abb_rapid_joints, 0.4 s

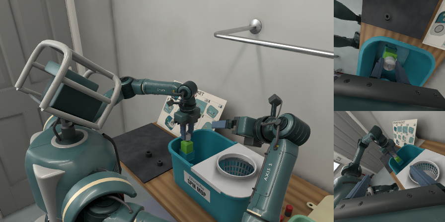R joints 82 52 -39 85 -50 91 -13, 461 -202 416, 3 89 -46, 89 -23 -39, 110. L joints 106 24 -91 84 -77 97 163, 493 87 228, 1 0 -100, 98 21 1, 31. Torso joints 362. Base. Camera -22 -684 810, 43 79 -45, 87 -48 -2
T_ROB_R: MoveAbsJ [82.1,52.0,-38.8,85.2,-49.7,91.0,-13.2], vmax, fine, tool0;
T_ROB_R: g_MoveTo 110.0;
T_ROB_L: MoveAbsJ [105.7,24.1,-90.9,84.4,-76.6,96.6,162.9], vmax, fine, tool0;
T_ROB_L: g_MoveTo 31.3;
Set_torso [362.0];
Set_base [0.0,0.0,0.0];

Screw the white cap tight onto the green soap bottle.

T_ROB_R: MoveAbsJ [82.2,51.9,-38.8,85.1,-49.7,91.0,-13.2], vmax, fine, tool0;
T_ROB_L: MoveAbsJ [104.4,24.4,-90.5,84.8,-77.7,96.3,152.8], vmax, fine, tool0;
T_ROB_L: g_MoveTo 27.4;
